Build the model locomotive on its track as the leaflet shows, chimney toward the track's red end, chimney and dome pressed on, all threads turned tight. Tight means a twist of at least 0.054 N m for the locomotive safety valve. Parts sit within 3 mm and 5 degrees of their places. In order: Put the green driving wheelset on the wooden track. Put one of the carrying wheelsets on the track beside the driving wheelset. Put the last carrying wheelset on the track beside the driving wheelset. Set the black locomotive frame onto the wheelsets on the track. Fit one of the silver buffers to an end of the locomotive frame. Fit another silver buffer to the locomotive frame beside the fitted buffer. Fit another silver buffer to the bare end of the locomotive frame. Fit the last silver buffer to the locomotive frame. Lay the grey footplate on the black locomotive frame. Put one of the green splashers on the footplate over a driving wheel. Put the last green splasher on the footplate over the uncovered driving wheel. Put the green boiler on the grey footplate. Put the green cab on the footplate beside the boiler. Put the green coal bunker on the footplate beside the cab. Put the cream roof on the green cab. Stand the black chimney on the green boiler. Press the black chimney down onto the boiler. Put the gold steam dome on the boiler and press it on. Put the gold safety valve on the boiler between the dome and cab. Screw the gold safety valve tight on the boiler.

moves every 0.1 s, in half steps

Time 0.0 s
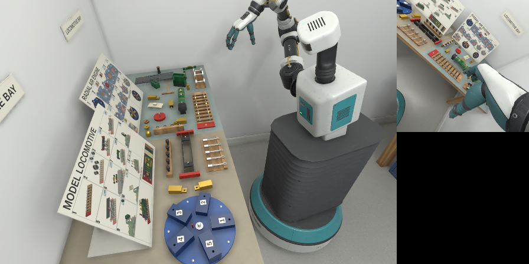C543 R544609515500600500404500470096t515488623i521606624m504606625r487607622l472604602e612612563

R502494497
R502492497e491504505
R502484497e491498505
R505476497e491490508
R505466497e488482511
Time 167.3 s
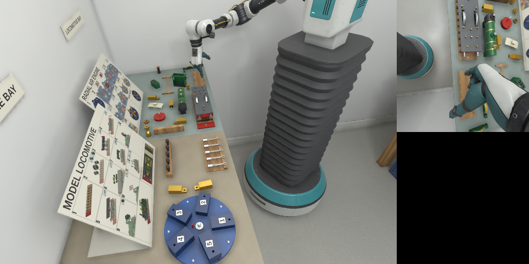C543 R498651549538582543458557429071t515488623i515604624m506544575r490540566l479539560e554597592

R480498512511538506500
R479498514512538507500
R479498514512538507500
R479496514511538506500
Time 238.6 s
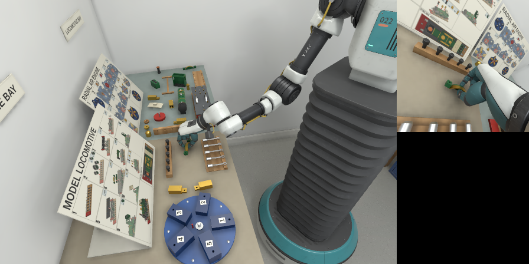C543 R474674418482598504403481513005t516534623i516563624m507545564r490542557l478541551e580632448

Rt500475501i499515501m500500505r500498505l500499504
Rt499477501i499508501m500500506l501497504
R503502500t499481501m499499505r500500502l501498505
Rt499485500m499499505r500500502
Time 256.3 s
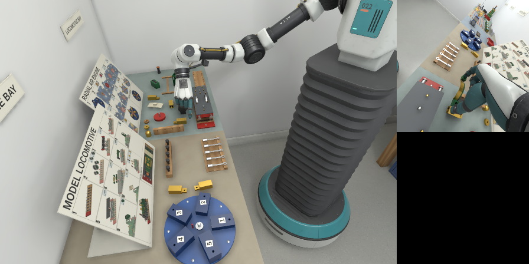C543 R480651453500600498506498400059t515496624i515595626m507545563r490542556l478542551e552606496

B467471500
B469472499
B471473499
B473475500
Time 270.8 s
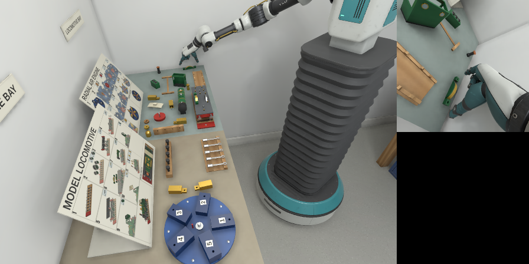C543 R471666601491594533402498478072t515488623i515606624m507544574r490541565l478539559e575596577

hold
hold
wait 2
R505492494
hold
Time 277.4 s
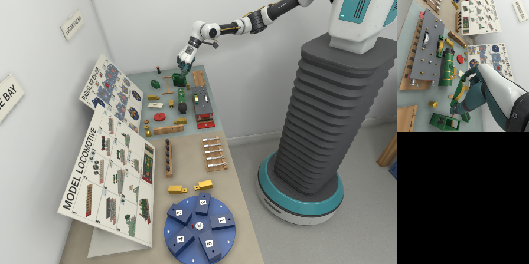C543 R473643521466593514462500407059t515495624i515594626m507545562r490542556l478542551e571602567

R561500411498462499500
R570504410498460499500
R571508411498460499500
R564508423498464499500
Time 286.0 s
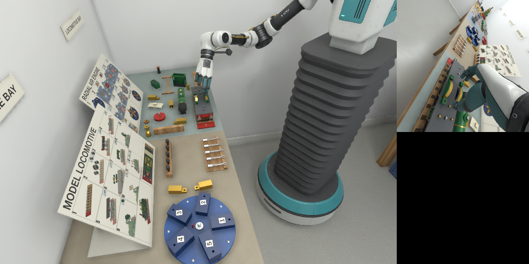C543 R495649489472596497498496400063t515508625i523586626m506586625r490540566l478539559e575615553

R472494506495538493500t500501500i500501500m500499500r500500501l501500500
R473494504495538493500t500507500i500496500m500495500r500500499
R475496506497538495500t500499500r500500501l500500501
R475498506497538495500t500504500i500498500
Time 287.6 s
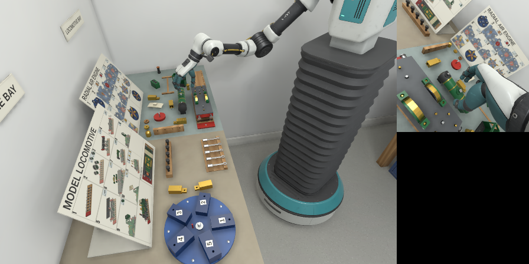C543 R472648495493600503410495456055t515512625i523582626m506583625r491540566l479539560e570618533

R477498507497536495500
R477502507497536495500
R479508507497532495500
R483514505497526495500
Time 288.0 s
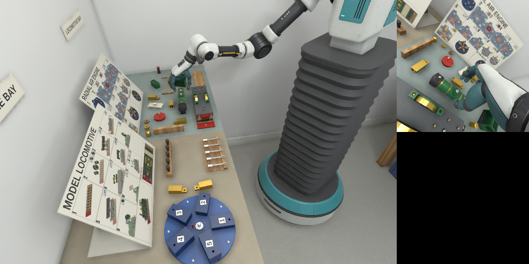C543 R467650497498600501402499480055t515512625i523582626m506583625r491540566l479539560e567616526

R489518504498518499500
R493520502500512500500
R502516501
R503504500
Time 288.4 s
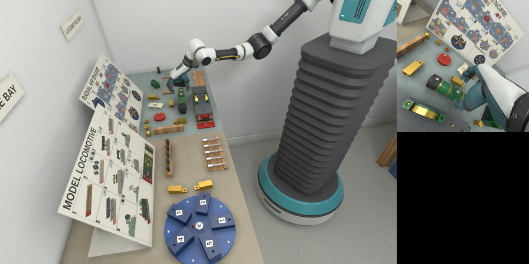C543 R465654497500600500401500489055t515512625i523582626m506583625r490540566l479539560e566615523

R503496500500500500500
hold
R503496500
hold
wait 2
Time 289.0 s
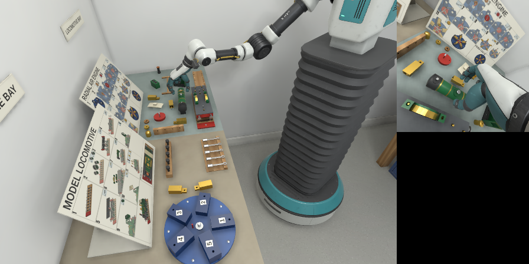C543 R465654497500600500401500489055t515512625i523582626m506583625r491540566l479539560e566615523

R503514500
R503532500
R503546500
R502546501
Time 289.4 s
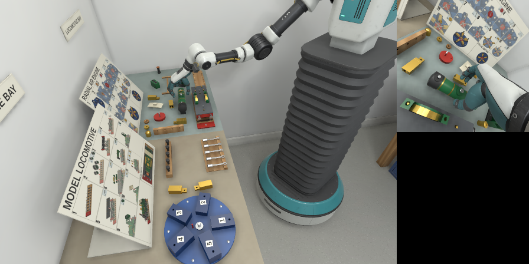C543 R465660497500600501401500489055t515512625i523582626m506583625r491540566l479539560e567616522

R503540500
R504528498
R504512498
R504502501
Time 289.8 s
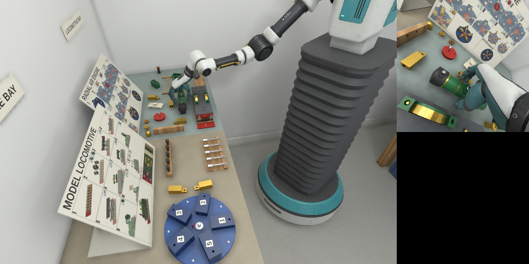C543 R465667497500600500401500489055t515512625i523582626m506583625r491540566l479539560e567616520

hold
hold
hold
Rt500504500i500496500m500495500
hold
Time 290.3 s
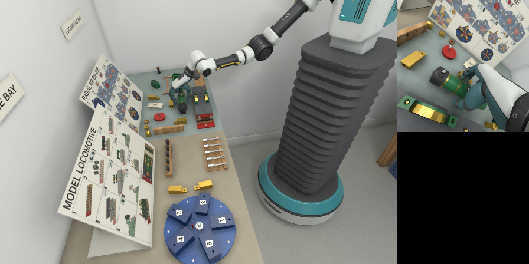C543 R465667497500600500401500489054t515512625i523582626m506582625r490540566l479539560e568616520

Rt500505500i500495500m500495500
Rt500504500i500495500m500495500
Rt500504500i500494500m500495500
Rt500504500i500494500m500495500
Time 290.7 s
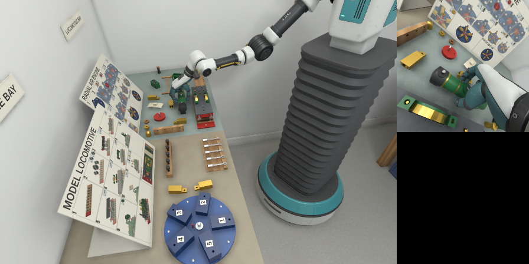C543 R465667497500600500401500489042t515518625i523575626m506575625r490540566l479539560e568616520

Rt500504500i500494500m500495500
Rt500504500i500494500m500495500
Rt500501499i500498499m500499499
Rt501514497i499492498m500494498r500500498l500500499
Rt502527492i499486496m500488495r500500497l500500497
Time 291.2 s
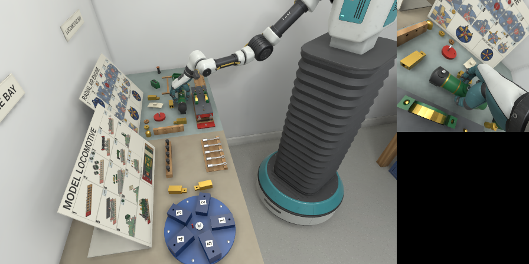C543 R465667497500600500401500489035t515521624i524571626m506571625r491540565l479539559e568616520

Rt503535488i498482495m500483494l501500497
R503494500i498482495r500500497
Rt503534488i498480494m499483494r500500497l501501497
hold
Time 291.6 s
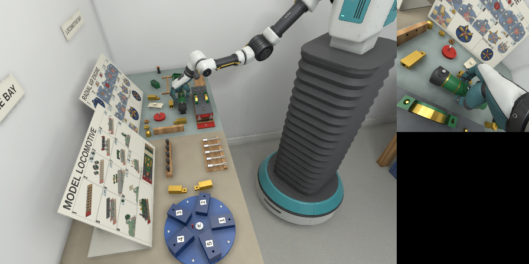C543 R465668497500600500401500489033t515522624i524570625m506571625r491540561l479539555e568616520

Rr499500497
Rr499500497l500500498
hold
Rr500501497l500500498
R503492500
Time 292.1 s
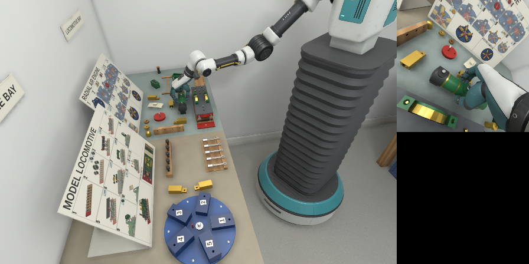C543 R465668497500600500401500490033t515522624i524570625m506571625r490540558l479540553e568616520

hold
R503490500499500502500r500501499l500501499
hold
R503492500
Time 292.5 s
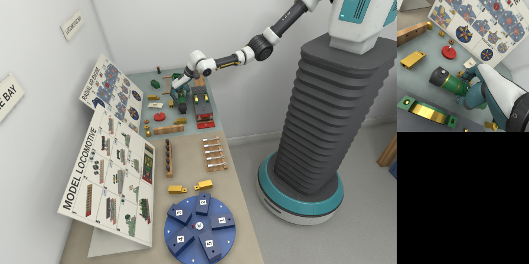C543 R465667497500600500401500490033t515522624i525570625m506571625r490541557l478541551e568617521

R503492500500500500500t504535488r500502499l500501499
Rl502498502
hold
hold
Rl501499502
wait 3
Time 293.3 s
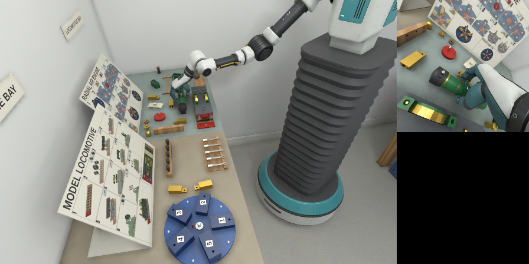C543 R465667497500600500401500490033t515522624i525570625m506571625r490543556l480538554e568616521

hold
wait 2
R503474500
R503458500
R503446500
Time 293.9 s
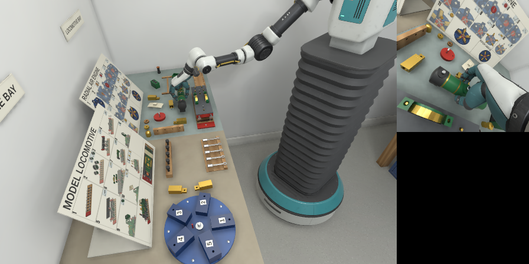C543 R465663497500600500401500490033t515522624i525570625m506571625r490543556l480538554e568616521

R507442498
R512436494
R516432490
R520442488
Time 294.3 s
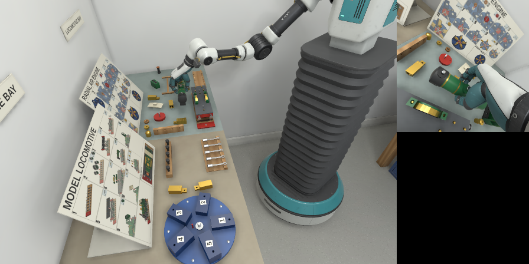C543 R467652496500600500401500490033t515522624i525570625m506571625r490543556l480538554e567616523

R524452486
R536458477
R548458469500498500500
R552466467
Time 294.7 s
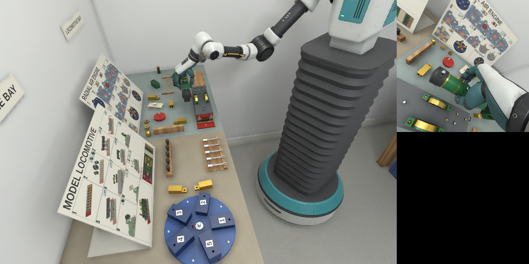C543 R474644491499600500401499489033t515522624i525570625m506571625r490543556l480538554e570618524

R548478469
R545488472
R547492471500498500500
R551494469
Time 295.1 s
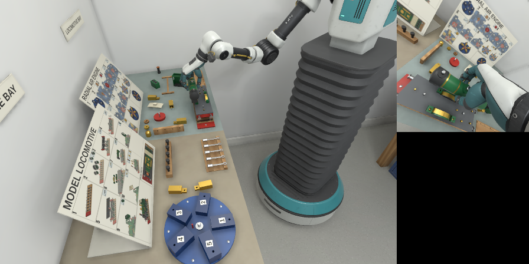C543 R483643486499600500401499488033t515522624i525570625m506571625r490543556l480538554e575622521

R553494466500498500500
R545496469
R533500478
R520510488
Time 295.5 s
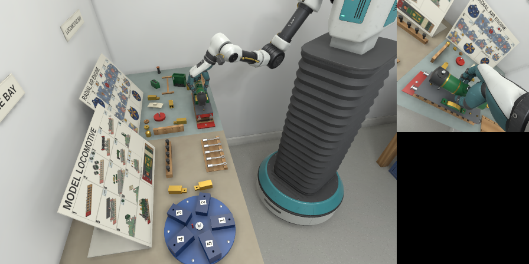C543 R491644480499600500401499488033t515522624i525570625m506570625r490543556l480538554e582626517

R513516493
R510512497
hold
R503492500
hold
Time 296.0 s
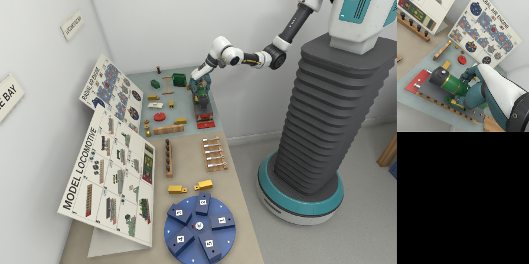C543 R492647480500600500401500488033t515522624i525570625m506570625r490543556l480538554e584628517

hold
hold
hold
R502494501
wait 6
R504494498
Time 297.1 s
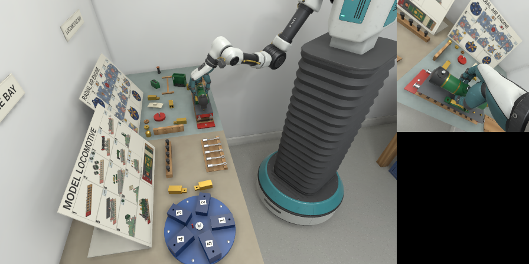C543 R492647480500600500401500488033t515522624i525570625m506570625r490543556l480538554e584627517

R504498498502500497500
R504502498504500495500
R503504500504500495500
R503506500
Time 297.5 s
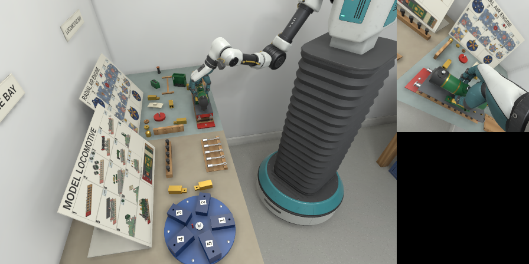C543 R492649480502600502401502488033t515522624i525570625m506570625r490543556l480538554e583627516

R503504500
R503502500
R503502500
R504502498
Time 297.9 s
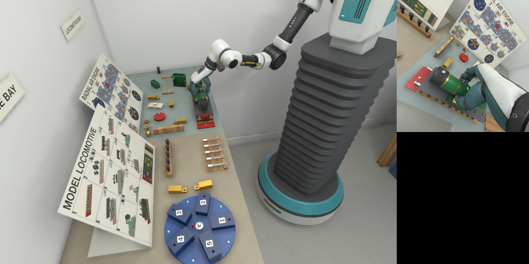C543 R492651480503600502401503488033t515522624i525570625m506570625r490543556l480538554e583627516

R504502498
R503500500
hold
R503494500
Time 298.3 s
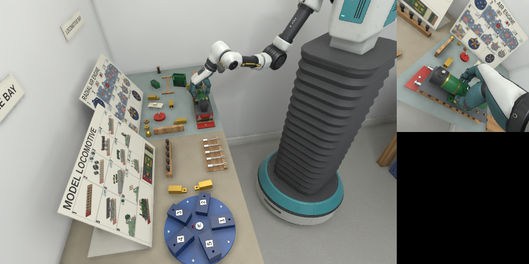C543 R492652480502600502401503488033t515522624i525570625m506570625r490543556l480538554e584628516

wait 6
R503498500t502519496i499490498m500491498l499500500
Rt500501500i500499500m500499500l500500501
Rt500498500i500502500m500502500l501500500
Rt500497500i500504500m500504500l501500500
Rt500491500i500511500m500511500r500499502l500500501
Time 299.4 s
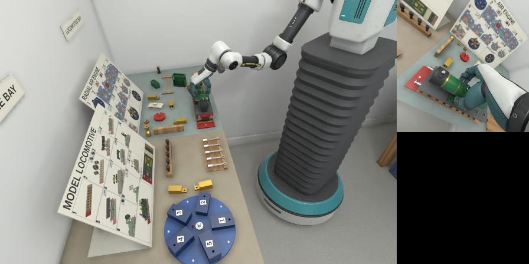C543 R492653480502600502401503488040t515518624i525573626m506573625r490543556l480538554e584627516

Rt500489500i499512500m500512500r500500504l500500503
Rt500493500i499508500m500507500r500499504
Rt500498500r500497504
Rt500501500r500497504l500500502
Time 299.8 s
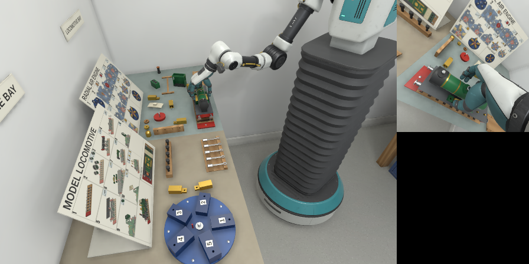C543 R492653480502600502401503488057t515510625i524583626m506583625r491541561l479538557e584628516

Rr500498504
Rt500501500r500499503
Rl500501501
R503482500r500500502
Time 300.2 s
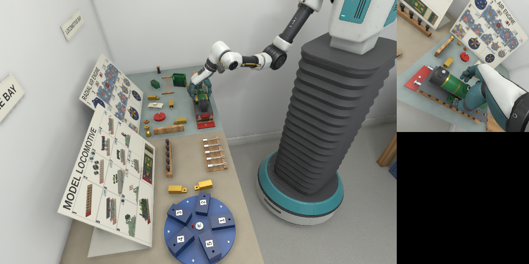C543 R492653480503600502401503488056t515511625i524583626m506582625r491539564l479539559e584628516

R503460500l500501501
R501440498
R501436498r499501501
R503446502503496500500
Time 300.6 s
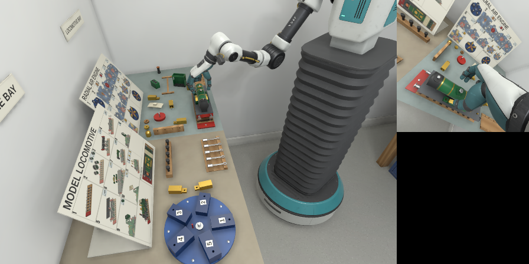C543 R492642480502600502401503487056t515511625i524583626m506582625r490540566l479539560e581626515

R504462508503490500500
R509476515501482498500
R511480522501474498500
R513482528504468498500
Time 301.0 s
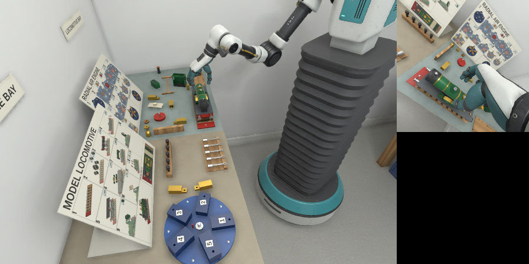C543 R493637483503600504404504474056t515511625i524583626m506582625r490540566l479539560e578625520

R513480531505464497500
R516480531504460495500
R516478531502460497500
R517478534502460497500
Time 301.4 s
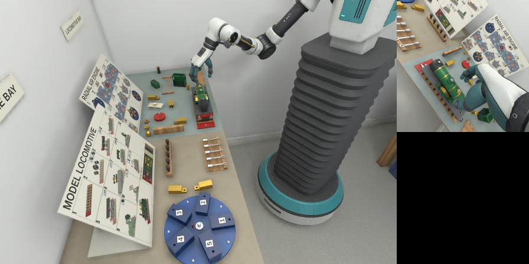C543 R496634490503600508415507449056t515511625i524583626m506582625r490540566l479539560e575621535

R515478532502460497500
R515478532504460495500
R516480531504460495500
R516480531502460497500
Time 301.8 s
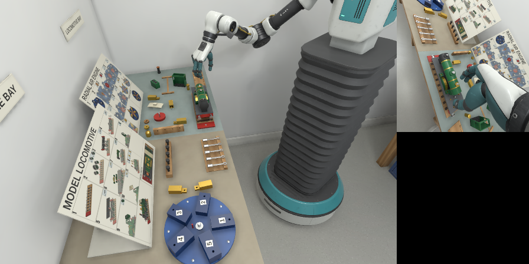C543 R499631497503599512433511427056t515511625i524583626m506582625r490540566l479539560e571613551

R516478531502460497500
R515478532502460497500
R515478532502460497500
R516480531504460495500
